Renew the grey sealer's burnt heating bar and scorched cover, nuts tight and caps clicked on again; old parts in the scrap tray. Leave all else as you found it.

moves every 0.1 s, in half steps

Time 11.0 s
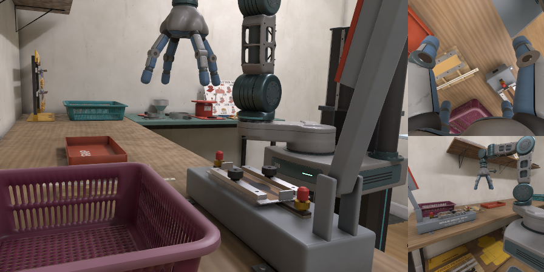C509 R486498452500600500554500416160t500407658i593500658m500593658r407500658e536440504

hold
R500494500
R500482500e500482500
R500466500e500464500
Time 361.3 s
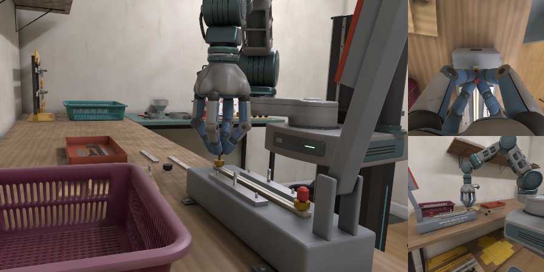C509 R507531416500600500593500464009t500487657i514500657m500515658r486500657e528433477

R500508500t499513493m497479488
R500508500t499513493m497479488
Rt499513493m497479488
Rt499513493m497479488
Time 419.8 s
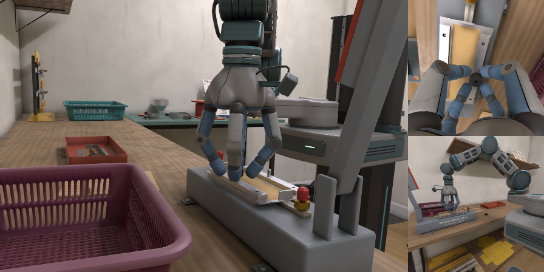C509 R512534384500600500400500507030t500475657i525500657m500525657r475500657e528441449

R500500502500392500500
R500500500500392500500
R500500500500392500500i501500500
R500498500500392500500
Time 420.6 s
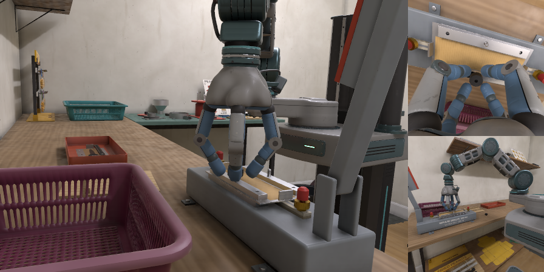C509 R512534384500600500498500400031t500475657i526500657m500525657r475500657e527443450

R500500500500394500500
R500500500500394500500
R500498500500392502500
R500498500500392502500
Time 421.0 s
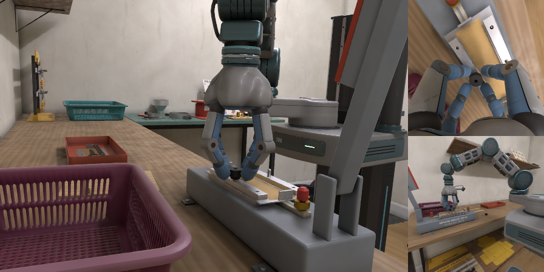C509 R512534384500600500571500429031t500475657i526500657m500525657r475500657e527443450

R500500500500392500500e499508504
R500500500500392500500
R500500500500392500500
R500500500500392500500
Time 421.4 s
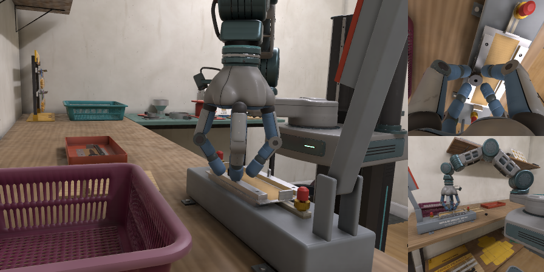C509 R512533384500600500600500492031t500475657i526500657m500525657r475500657e527444450

R500500500500392500500
R500500500500392500500
R500500500500392500500
R500500500500400500500e501506506
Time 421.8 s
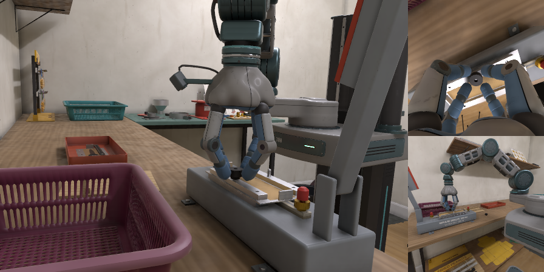C509 R512534384500600500567499574031t500475657i526500657m500525657r475500657e527444450

R500498500500438500500
R500498502500478500500
hold
hold
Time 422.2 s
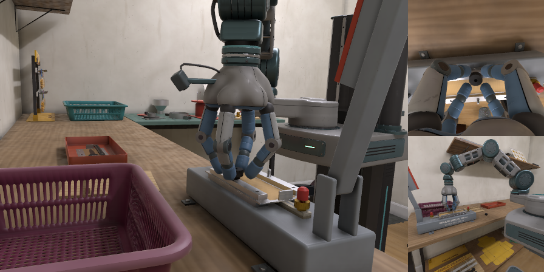C509 R512533384500600501544499590031t500475657i526500657m500525657r475500657e527444450

Rt500504500i496500500m500496500r505500500
R500500498498502500500
R500500498498504500500t500504500m500496500r505500500
R500500500500508500500t500504500i496500500m500496500r505500500
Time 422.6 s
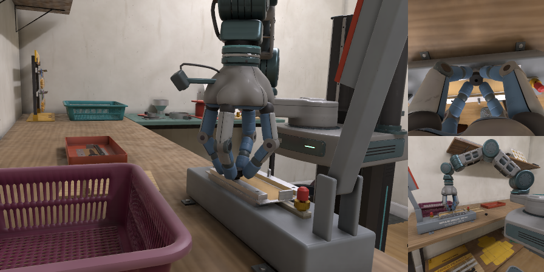C509 R512533384500600500546500589024t500478657i522500657m500522657r479500657e527444451

R500500500500516500500t500504500i496500500m500496500r505500500
R500500500500530500500t500499500i501500500m500499500r501500500
R500500502500560500500t500504498i494500497m500493497r507500496
R500502502502592500500t500508495i487500493m500486493r514500492
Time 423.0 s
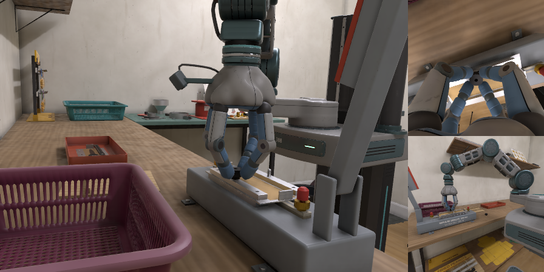C509 R512533384500600500567500574022t500479657i521500657m500520658r480500658e527444451

R500500500502606500500t500512494i482500491m500483491r518500490
R500500500500608500500i484500492e500502500
R500500502500608500500
R500498502500608500500
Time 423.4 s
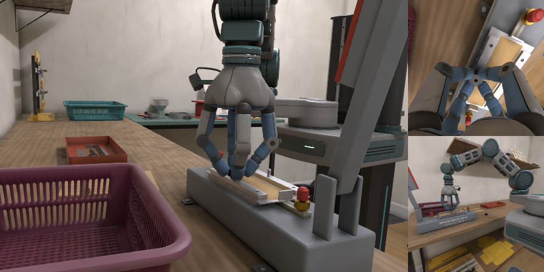C509 R512534384500600500600500504018t500481656i519500656m500518656r482500657e527444450

R500498502500610500500
R500498502500610500500
R500498502500608500500
R500498502500608500500e500504502
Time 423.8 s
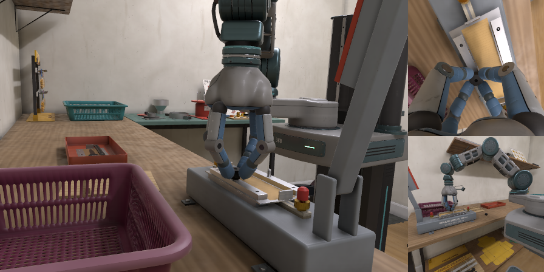C509 R512534384500600500564500423018t500481656i519500656m500518656r482500657e527442450

R500500502500608500500
R502498502500608498500
R502498500500610498500
R502500500500610500500
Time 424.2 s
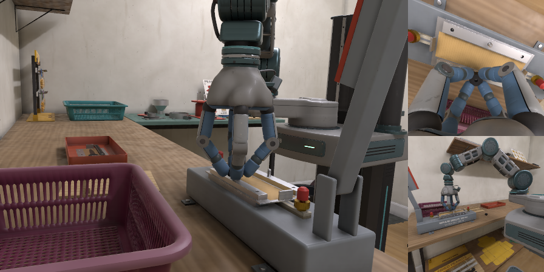C509 R512534384500600500488500401018t500481656i519500656m500518656r482500657e527443450

R502500500500608500500
R502498500500608500500
R502498500500608500500e500502498
R502500500500608500500
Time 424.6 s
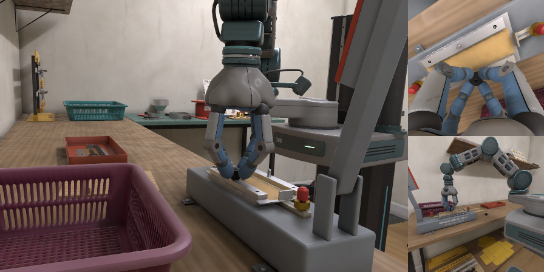C509 R512534384500600500426500433018t500481656i519500656m500518656r482500657e528442450

R500500500500608500500
R500500500500608500500
R500500500498608500500
R500498500498608500500
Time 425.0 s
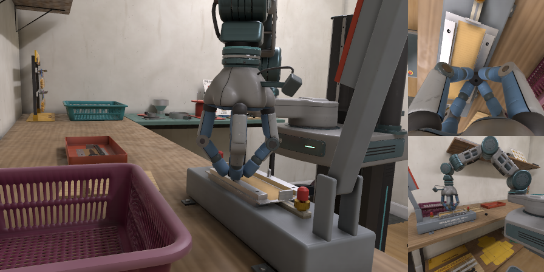C509 R512534384500600500401500517018t500481656i519500656m500518656r482500657e528441449

R500500498500610500500e500502500
R500500498500610500500
R500498500500608500500i485499492r516499491
R500500500500608500500i485499492r516499491
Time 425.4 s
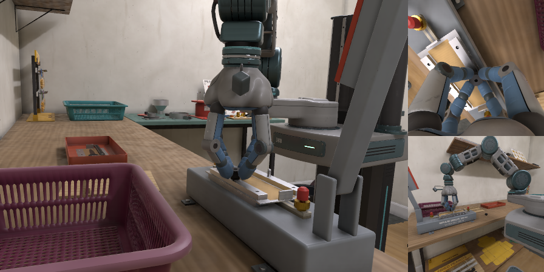C509 R512534384500600500444500583018t500481656i519500656m500518656r482500657e528441449

R500500500500608500500i485499492r516499491
R500500500500602500500i485499493r516499492
R500500500500564500500i485499493r516499492
R500500500500524502500i485498492r516498491
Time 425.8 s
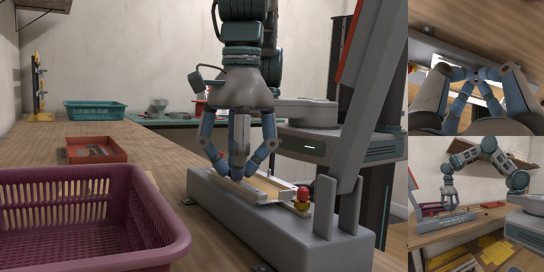C509 R512534384500600500500500600018t500481656i519500656m500518656r482500657e528439448

Rt500508496i488498494m500488494r513498493
Rt500506498i490498496m500491496r511498495
Ri490498495m500491495r511498495
Rt500506497i490498495r511498495
R498500500500498498500t500503499i495499498m500495498r506499498
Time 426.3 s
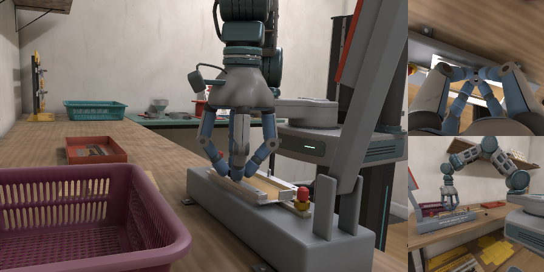C509 R512534384500600500501500600019t500481657i519500656m500519656r482500657e528439448

R500500500500494498500t500500499i499500500m500499500r500500499
R500500500500484500500t500498500i502500500m500502500r498500500
R500500500500472500500t500497500i504500500m500503500r497500500e499504506
R500500500500450500500r498500500
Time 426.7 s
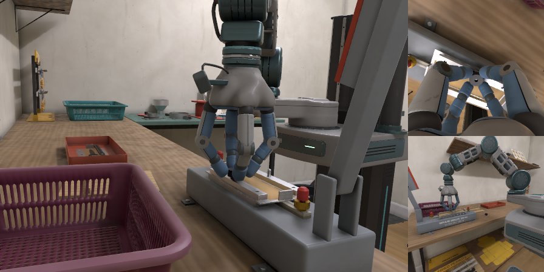C509 R512534384500600500484500599024t500478657i522500657m500521657r479500657e528440449

R500500500500420500500t500498500
R500500500500400500500i500500499
R500500500500392500500t500499500i501500500m500502500r497500500
R498500500500392500500t500499500m500503500e499506504
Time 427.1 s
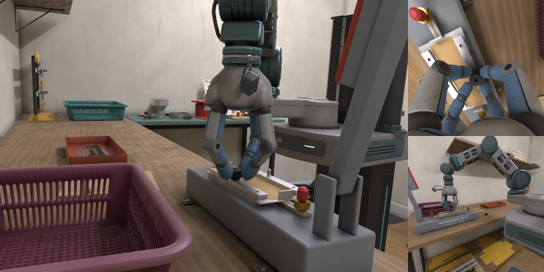C509 R512534384500600500422500562027t500476657i524500656m500523657r477500657e528440449

R500500500500392500500t500498500i502500501r497500500
R500500500500392500500t500499501m500502501
R500498500500392500500t500499501
R500498500500392500500
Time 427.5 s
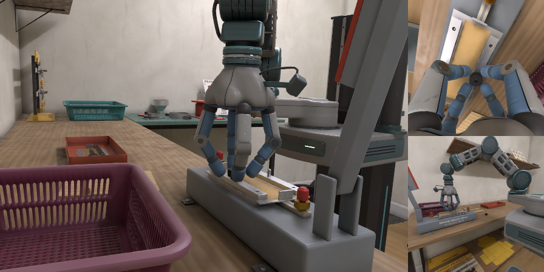C509 R512534384500600500401500486031t500475658i525500657m500525658r475500657e528441449

R500500500500392500500e499508506
R500500500500392500500
R500500500500392498500
R500500500500392500500
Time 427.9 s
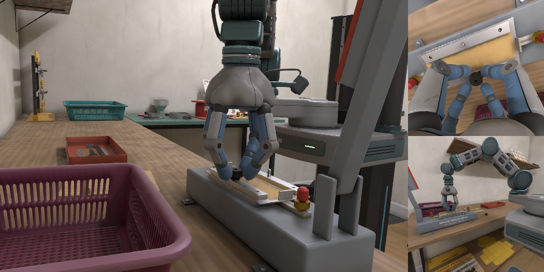C509 R512534384500600500442500419032t500475658i525500657m500525658r475500657e527442450

R500500500500392500500
R500498500500392500500
R500500500500392500500
R500500500500392500500e499506504
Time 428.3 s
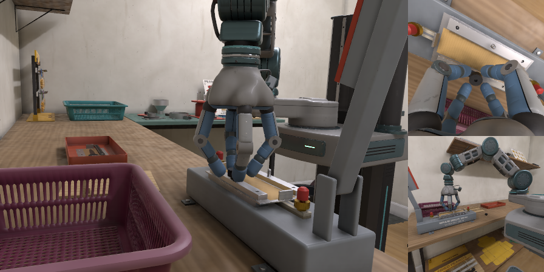C509 R512534384500600500519500402032t500475658i525500657m500525658r475500657e527442450

R500500500500394500500
R500500500500392502500
R500500500500392502500
R500498500500392500500
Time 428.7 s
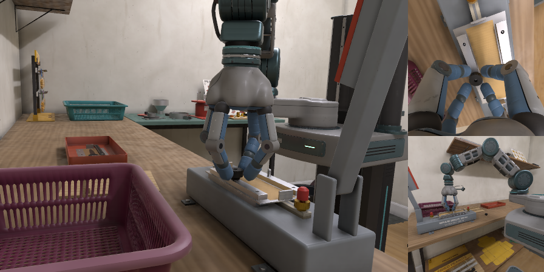C509 R512534384500600500584500445032t500475658i525500657m500525658r475500657e527443450

R500498500500392500500
R500500500500392500500e499508504
R502500500500392500500
R500500502500392500500
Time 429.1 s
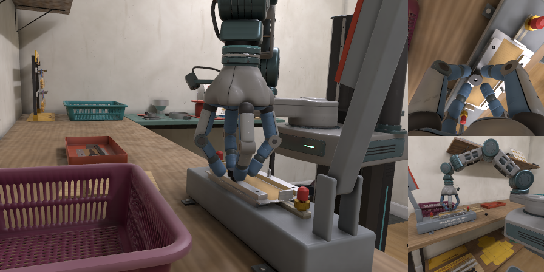C509 R512533384501600500597499523032t500475658i525500657m500525658r475500657e527444450

R500500500500392502500
R500500500500394502500
R500500500500394500500
R500500500500416500500
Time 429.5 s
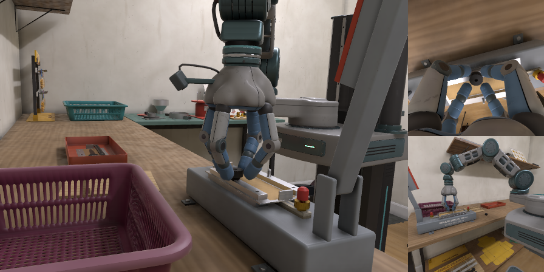C509 R512534384500600500553500585032t500475658i525500657m500525658r475500657e527444450

R500500500500458500500
hold
hold
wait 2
R500500502
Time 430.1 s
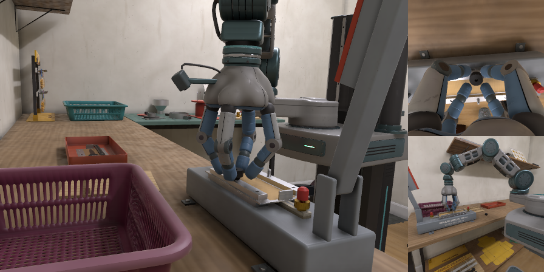C509 R512534384500600500544500590032t500475658i525500657m500525658r475500657e527444450

hold
hold
hold
Rt500505500i496500501m500494500r504500501
R500500500500502500500
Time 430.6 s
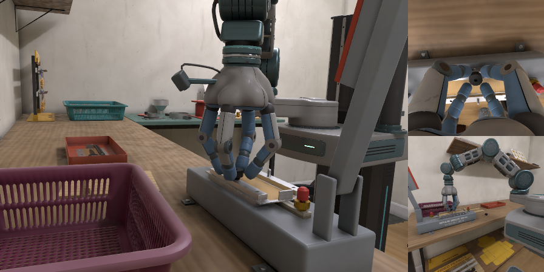C509 R512534384500600500544500590027t500477658i524500658m500523658r476500658e527444450

R500500500500504500500t500505500i495500500m500494500r505500500
R500500500500508500500t500501500i494500500m500494500r506500500e499510504
R500500500500516500500i494500500m500499500r506500500e500506502
R500500500500530500500t500504498i496500498m500495497r504500498
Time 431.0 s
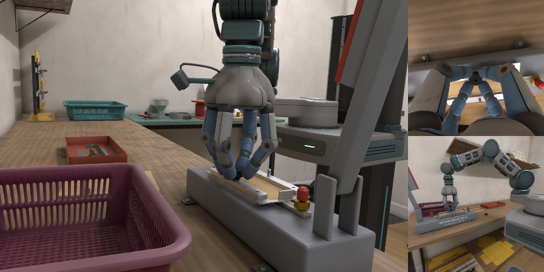C509 R512533384500600500550500587022t500478658i520500659m500520659r480500659e527444451

R500502500500560500500t500509496i490500494m500489494r510500494
R500502500500590500500t500513494i483500490m500482490r517500490
R500500500500606500500t500513494i481500490m500481490r519500490
R500500500500610500500
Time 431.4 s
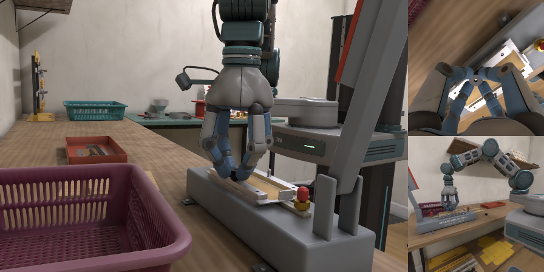C509 R512534384500600500594500534019t500480657i519500657m500519657r481500657e527443450

R500500500500610500500i483500491e500504502
R500500500500608500500
R500500500500608500500
R500500500500608500500
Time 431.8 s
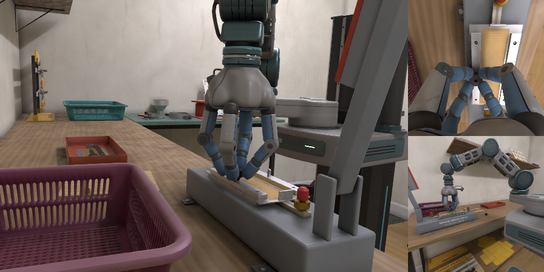C509 R512534384500600500589500455019t500480657i519500657m500519657r481500657e527443450

R500500502500608500500
R500500502500610500500
R500500502500610500500
R500500502500608498500e497502504
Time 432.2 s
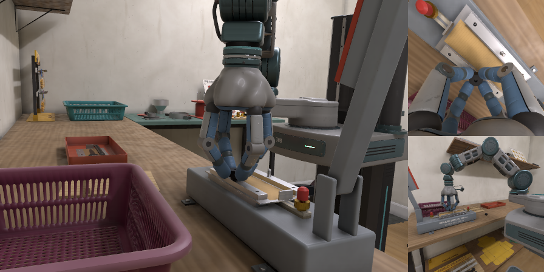C509 R512534384500600500529500404019t500481657i519500657m500519657r481500657e528442450

R500500502500608498500
R500500502500608500500
R500500500500610500500
R500500502500610500500
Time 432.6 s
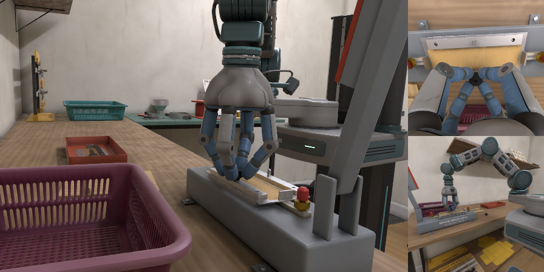C509 R512534384500600500450500413019t500481657i519500657m500519657r481500657e527442450

R500500502500608500500e500502500
R500500502500608500500
R500500502500610500500
R502500500500610500500
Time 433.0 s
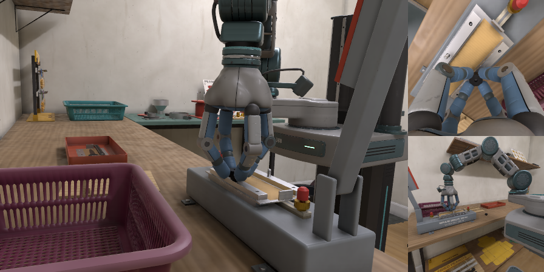C509 R512534384500600500403500477019t500481657i519500657m500519657r481500657e527442449

R502500500500608500500
R500500500500608500500
R500500500500608500500e500500502
R502500500498608500500
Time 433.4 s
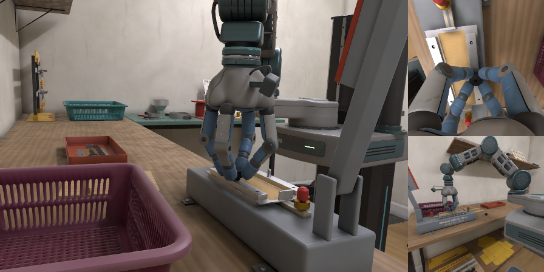C509 R512534384500600500416500555019t500481657i519500657m500519657r481500657e528441449

R500500500498608500500
R500500500500610500500
R500500500500610500500
R500500500500602500500e500502502
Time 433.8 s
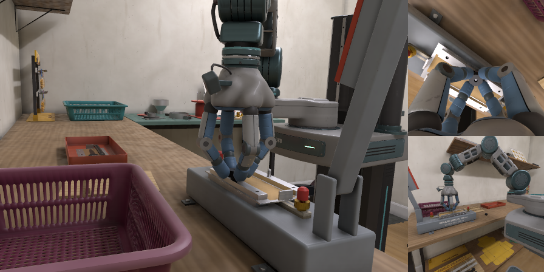C509 R512534384500600500473500596019t500481657i519500657m500519657r481500657e528440449

R500500500500564500500
hold
hold
hold
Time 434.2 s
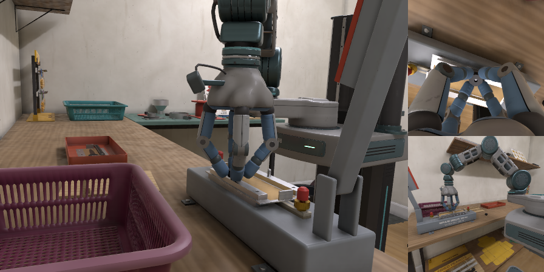C509 R512534384500600500500500600019t500481657i519500657m500519657r481500657e528440449

R500500500500496500500t500506498i491500496m500491496r509500496
R500500500500490500500t500501500i501500500m500501500r501500500
R500500500500480500500t500498500i502500500m500502500r498500500
R500500500500464500500t500496500i504500500m500504500r496500500
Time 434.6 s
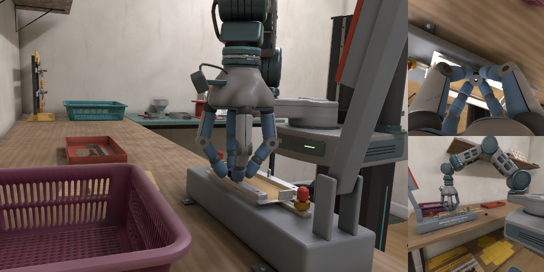C509 R512534384500600500489500599023t500479658i522500658m500521658r479500658e528440449

R500500500500434500500t500496499m500504499r496500499
R500500500500406500500i503500500
R500500500500394500500t500498500m500502500r498500500
R500500500500392500500
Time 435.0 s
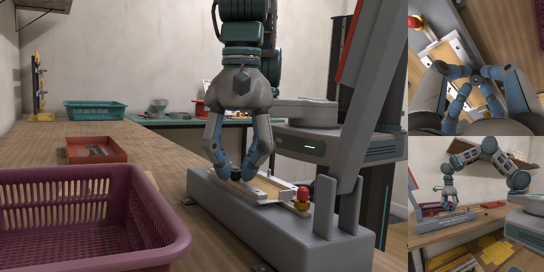C509 R512534384500600500436500577030t500475657i524500658m500524657r476500657e528441449

R500500500500392500500i501500500
R500500500500392500500m500501500r499500500
R500500500500392500500e499508506
R500500500500392500500
